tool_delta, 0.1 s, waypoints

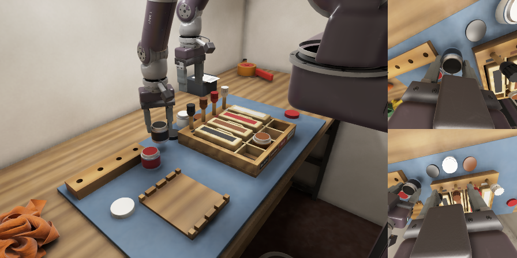R -15 294 803, 0 100 0, 64 1 77, 70. L -111 377 671, -1 100 1, 96 1 28, 53. Base. Camera 1276, -1 50 87, 100 2 0

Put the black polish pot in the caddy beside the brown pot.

R527500539500500499501 L473542483500498503490 B500500500
